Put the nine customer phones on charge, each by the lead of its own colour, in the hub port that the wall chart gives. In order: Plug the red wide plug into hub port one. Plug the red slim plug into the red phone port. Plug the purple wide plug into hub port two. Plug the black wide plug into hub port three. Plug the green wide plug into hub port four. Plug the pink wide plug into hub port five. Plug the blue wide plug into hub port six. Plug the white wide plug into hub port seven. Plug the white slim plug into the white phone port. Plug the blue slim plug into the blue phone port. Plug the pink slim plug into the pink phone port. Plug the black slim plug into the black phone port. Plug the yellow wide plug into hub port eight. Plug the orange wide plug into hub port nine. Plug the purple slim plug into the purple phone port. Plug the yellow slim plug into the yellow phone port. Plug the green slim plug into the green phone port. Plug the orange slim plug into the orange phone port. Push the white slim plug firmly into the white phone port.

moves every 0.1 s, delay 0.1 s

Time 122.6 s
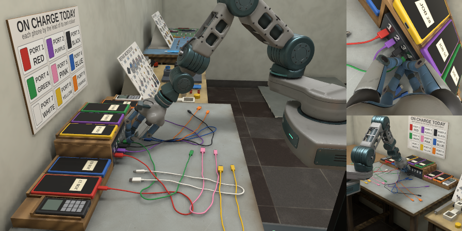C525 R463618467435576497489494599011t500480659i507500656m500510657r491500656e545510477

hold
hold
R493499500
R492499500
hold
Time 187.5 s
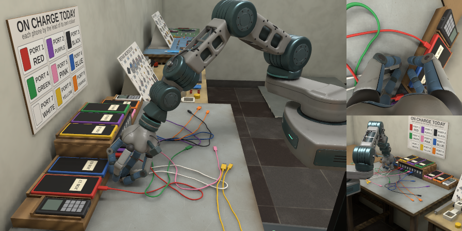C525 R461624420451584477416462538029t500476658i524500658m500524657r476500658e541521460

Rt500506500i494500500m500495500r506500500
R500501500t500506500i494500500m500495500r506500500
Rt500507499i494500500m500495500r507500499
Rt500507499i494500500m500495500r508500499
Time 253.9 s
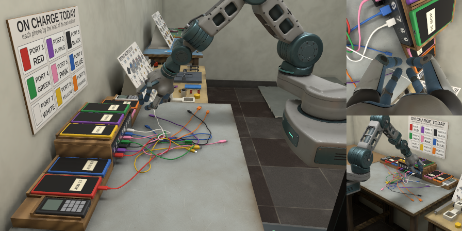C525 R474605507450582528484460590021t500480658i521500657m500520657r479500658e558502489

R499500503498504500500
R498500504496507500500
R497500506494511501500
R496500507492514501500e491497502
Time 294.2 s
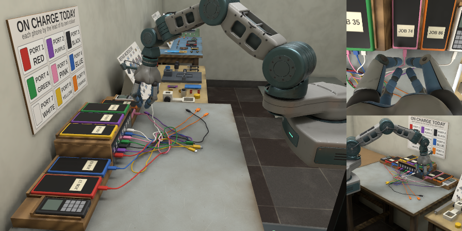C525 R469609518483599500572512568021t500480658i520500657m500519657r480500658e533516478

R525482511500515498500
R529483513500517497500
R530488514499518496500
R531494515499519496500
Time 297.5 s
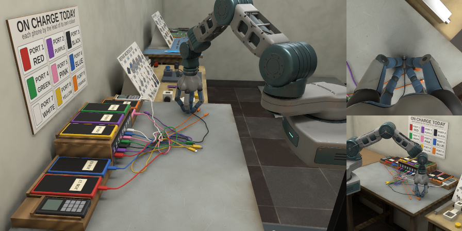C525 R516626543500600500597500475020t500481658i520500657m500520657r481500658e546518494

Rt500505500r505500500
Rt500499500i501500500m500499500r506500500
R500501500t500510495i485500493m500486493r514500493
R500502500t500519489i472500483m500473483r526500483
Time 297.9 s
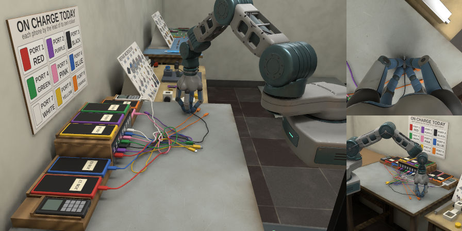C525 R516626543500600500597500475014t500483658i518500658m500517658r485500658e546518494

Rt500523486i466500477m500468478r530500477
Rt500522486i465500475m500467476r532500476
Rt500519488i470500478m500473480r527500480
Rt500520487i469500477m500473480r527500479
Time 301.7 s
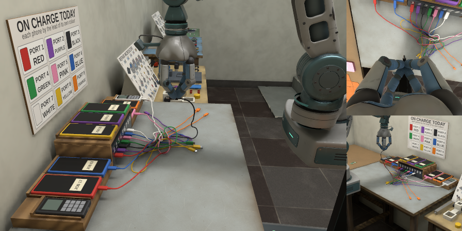C525 R500570438501600497563502578001t500489655i513500656m500509654r492500654e569487427

R483529458500495501500
R482531461499497501500
R481532462499498501500
R482533462500498501500e477519483
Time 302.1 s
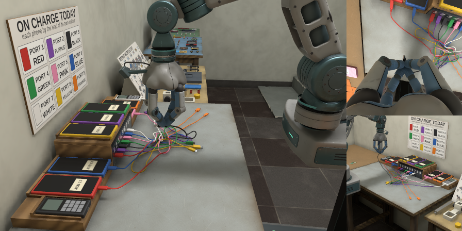C525 R492583420501600497558502582001t500489655i513500656m500509654r492500654e560492422

R482532463500498501500e478521482
R485527469500498501500
R488521477
R493512487499499501500
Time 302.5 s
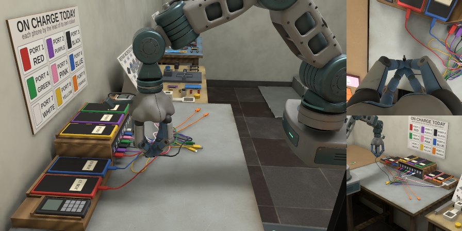C525 R486596405501600498555501584001t500489655i513500656m500509654r492500654e551500415

hold
hold
hold
hold
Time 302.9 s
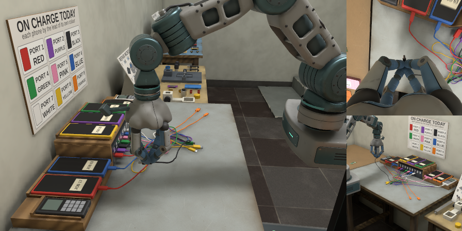C525 R484598403501600497554502584001t500489655i513500656m500509654r492500654e548502414

hold
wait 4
R495505493500502500500
R490511485499505500500
R487514481499505500500
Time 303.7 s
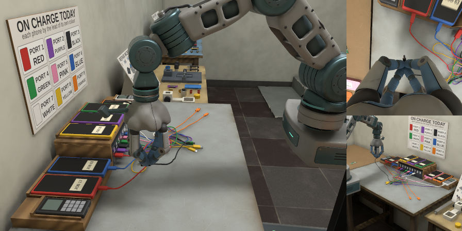C525 R483599401501600497556503583001t500489655i513500656m500509654r492500654e548503414

R487514482499505500500
R488513482499505500500
R487514482499506500500
R486514483499506500500
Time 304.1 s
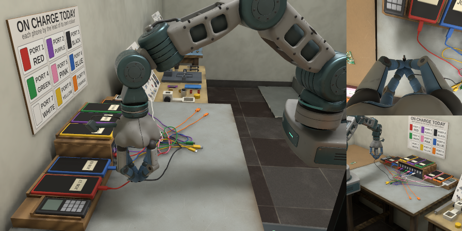C525 R478605393501600495563503578001t500489655i513500656m500509654r492500654e541509411

R484513485498505500500
R483513486498505501500
R482514488499505501500
R481513489499505501500
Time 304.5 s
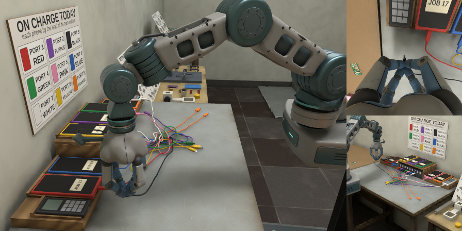C525 R471611386501600494569504572001t500489655i513500656m500509654r492500654e535517409

R480513491499505501500
R480512492499505500500
R483510493499504500500
R490506496
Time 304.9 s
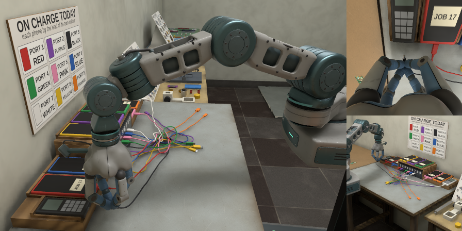C525 R462617382501600493574504567001t500489655i513500656m500509654r492500654e527527408

R497502499499501501500
R500499499
hold
hold
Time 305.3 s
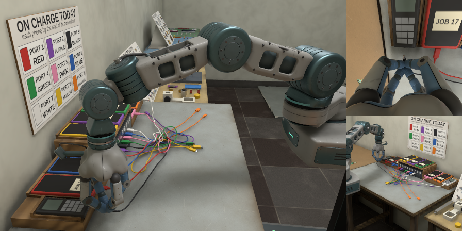C525 R461618382500600492575505566001t500489655i513500656m500509654r492500654e525531409

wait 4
R499500500
R493501500503503502500
R488501499507506503500
R488501498506505502500
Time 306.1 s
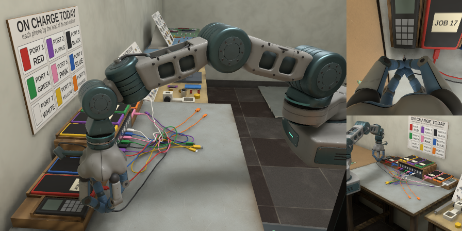C525 R459618382499600494576505565001t500489655i513500656m500509654r492500654e525531408

R492501500503503501500
R495500502
R497500500
R498500499
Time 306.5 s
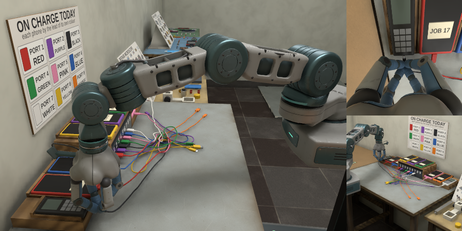C525 R456618382497600500579503561001t500489655i513500656m500509654r492500654e524536406

R498499500
R498499500
hold
hold
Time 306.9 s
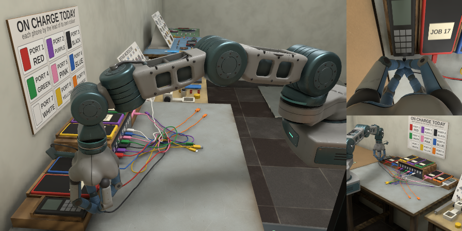C525 R455618382497600500579503561001t500489655i513500656m500509654r492500654e523538406

hold
hold
R497499500
R495499500
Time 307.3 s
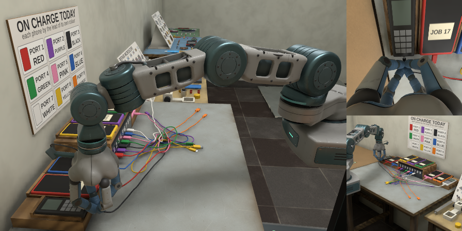C525 R455618382497600500579503561001t500489655i513500656m500509654r492500654e523538406

R495500500500500501500
R495499501
R494498500
hold
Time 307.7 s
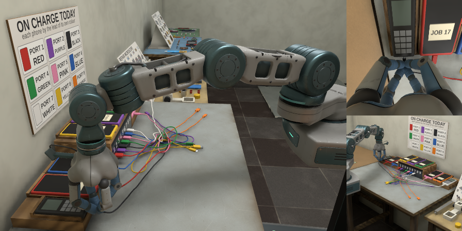C525 R455619382497600500579502561001t500489655i513500656m500509654r492500654e523539406

hold
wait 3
R493498501
hold
hold
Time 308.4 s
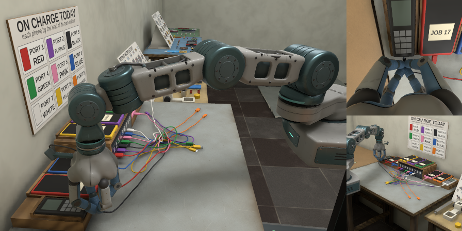C525 R455619382498600501579501561001t500489655i513500656m500509654r492500654e522540406

hold
hold
R494499499500500505500
R494501498500500510500
R493499498500500507500
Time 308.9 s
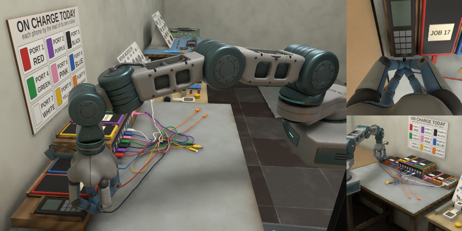C525 R455619382497600501579502561001t500489655i513500656m500509654r492500654e523539406

R491497498499500498500
R491498498499500499500
R493500499499500507500
R494499498500499506500
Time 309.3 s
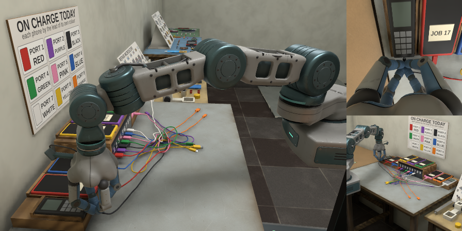C525 R454619381496600501579503561001t500489655i513500656m500509654r492500654e523538405

R492497498499499497500
R492498499499499495500
hold
hold
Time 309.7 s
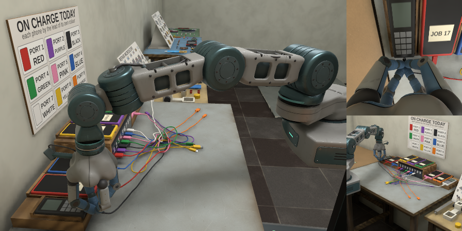C525 R454618381497600501579501561001t500489655i513500656m500509654r492500654e522541406

hold
R494499499499500504500
R494501500499500510500
R493501501
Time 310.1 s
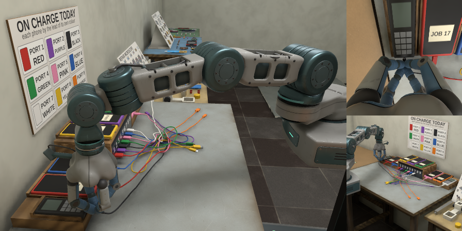C525 R454619381496600501579502561001t500489655i513500656m500509654r492500654e522540406

R491499501500500500500
R490498501501500496500
R492500500505500504500
hold
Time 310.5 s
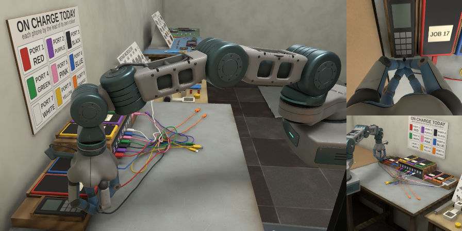C525 R454619381495600502579503561001t500489655i513500656m500509654r492500654e523539405

R492499500498499500500
R491499503492499497500
R493501503491499506500
R494501502494500508500
